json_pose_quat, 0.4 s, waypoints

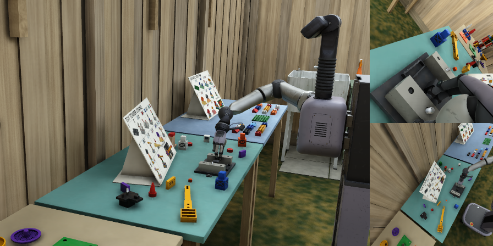R 457 -108 39, 2 1 -100, 2 100 1, 27, tips 12 18 104, 20 58 105, 5 58 106, -9 36 47. Base. Camera 70 1680 651, 29 -93 -25, -95 -31 4
{"arm": {"position": [0.457, -0.108, 0.039], "rotation": [0.011, 0.012, 1.000, 0.003], "gripper": 0.027, "thumb": [0.012, 0.018, 0.104], "index": [0.020, 0.058, 0.105], "middle": [0.005, 0.058, 0.106], "ring": [-0.009, 0.036, 0.047]}, "base": [0.000, 0.000, 0.000]}

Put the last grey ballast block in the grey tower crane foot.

{"arm": {"gripper": 0.029, "thumb": [0.012, 0.016, 0.104], "index": [0.020, 0.060, 0.105], "middle": [0.005, 0.059, 0.106]}}
